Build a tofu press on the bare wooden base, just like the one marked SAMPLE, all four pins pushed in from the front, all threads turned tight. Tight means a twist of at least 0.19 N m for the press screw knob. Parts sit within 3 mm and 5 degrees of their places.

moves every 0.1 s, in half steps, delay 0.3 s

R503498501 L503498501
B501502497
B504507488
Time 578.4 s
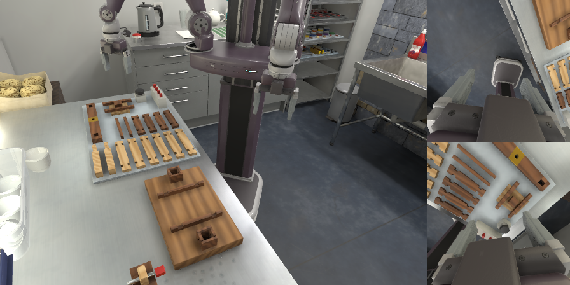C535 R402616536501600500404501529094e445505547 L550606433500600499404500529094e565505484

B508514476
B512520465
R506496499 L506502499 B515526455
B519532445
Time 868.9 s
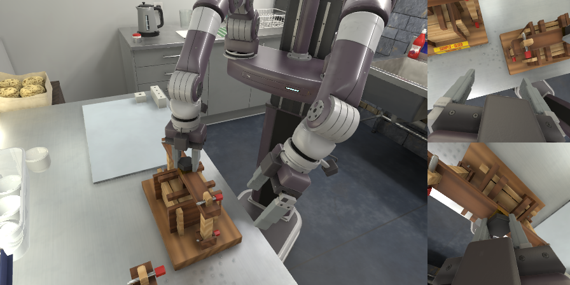C535 R487625390499600501411499545040e505526443 L525611344458591499499500600094e575518395

R501500502499612498500
R501500502499610498500
R501500502499610498500
R501500502500612500500
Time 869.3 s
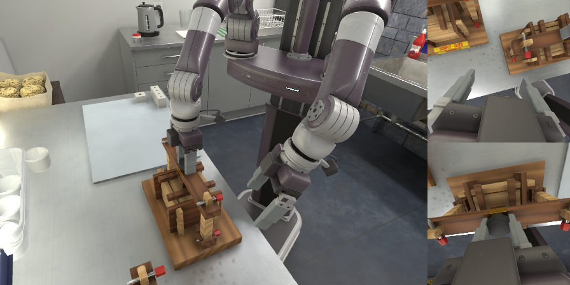C535 R486625390500600501474499597040e505526443 L525611344458591499499500600094e575518395

R501500502498612501500
R501500502498612501500
R501500502500612500500
R501500502500610500500
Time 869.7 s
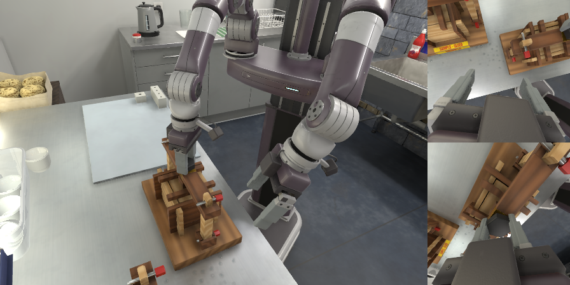C535 R486626390500600500554500584040e505525443 L525611344458591499499500600094e575518395

R501500502500606500500
R501500502500580500500
R501500502500552500500
R501500502500534500500
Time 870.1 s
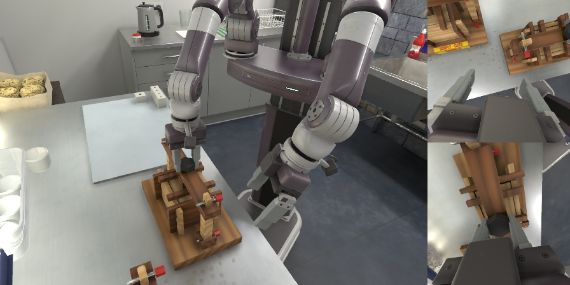C535 R487626390500600500598500518040e505526443 L525611344458591499499500600094e575518395

R501500502500524500500
hold
hold
R501500502
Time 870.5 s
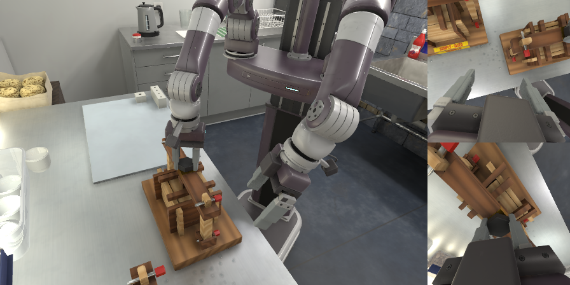C535 R486626390500600500599500490040e505526443 L525611344458591499499500600094e575518395

R501500502500504500500
R501500502500504500518
hold
hold
hold
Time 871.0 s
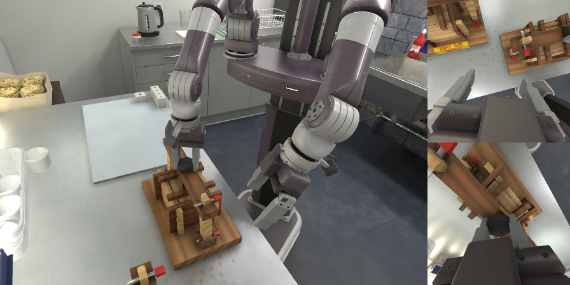C535 R487626391500600500599500488055e505526443 L525611344458591499499500600094e575518395

R499494503
R500480504
R502462503500500500536
R511440507500496500500
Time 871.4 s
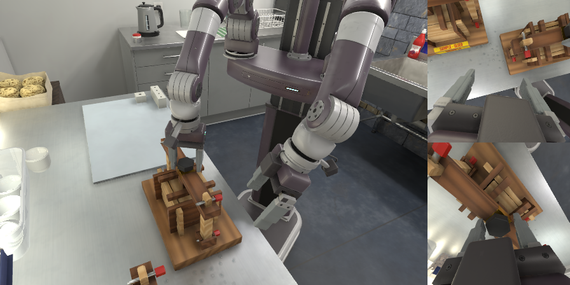C535 R487626390500600500599500487058e505526443 L525611344458591499499500600094e575518395

R523430514500488500500
R543436523500478500500
R558454530500470500500e532446520 Le499506498
R555470527502472499500
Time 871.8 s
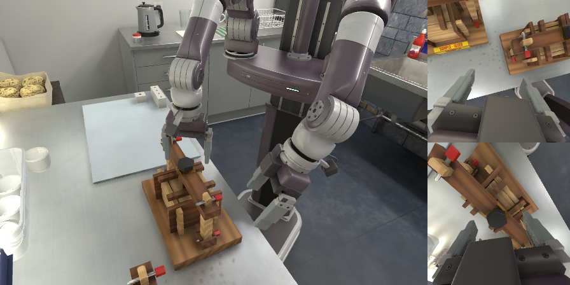C535 R489614392500600500600500491094e507517446 L525611344458591499499500600094e575518395

R540480520502480499500
R519490512502490499500
R506496506500496500500
hold
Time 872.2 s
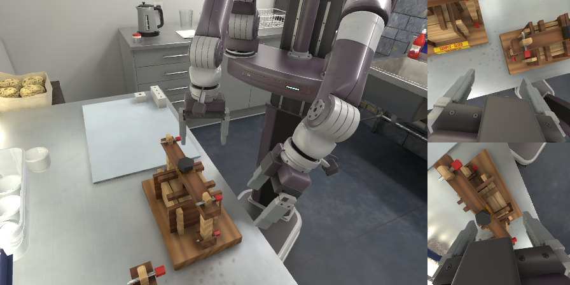C535 R500607397500600500600500510094e514508451 L525611344458591499499500600094e575518395

hold
hold
hold
hold
R499500503
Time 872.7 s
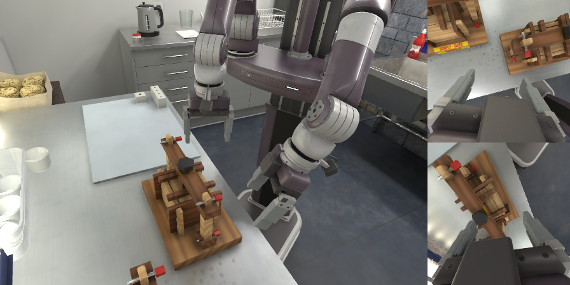C535 R500607397500600500599500511094e514507451 L525611344458591499499500600094e575518395

hold
hold
hold
hold
hold
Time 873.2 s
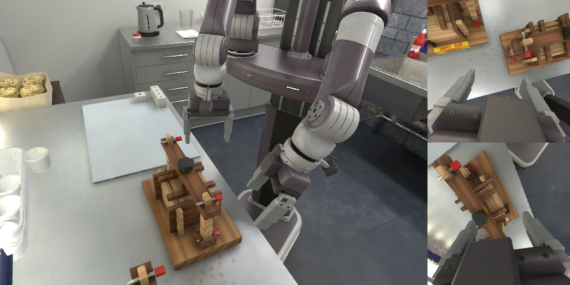C535 R500607397500600500599500511094e514507451 L525611344458591499499500600094e575518395

hold
hold
hold
hold
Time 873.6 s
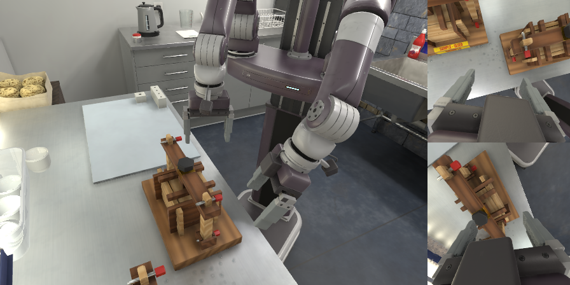C535 R500607397500600500599500511094e514507451 L525611344458591499499500600094e575518395

hold
hold
hold
hold
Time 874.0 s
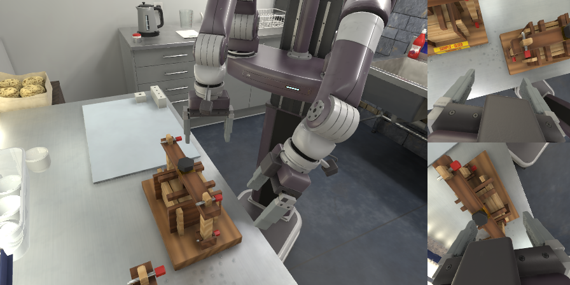C535 R500607397500600500599500511094e514507451 L525611344458591499499500600094e575518395

done
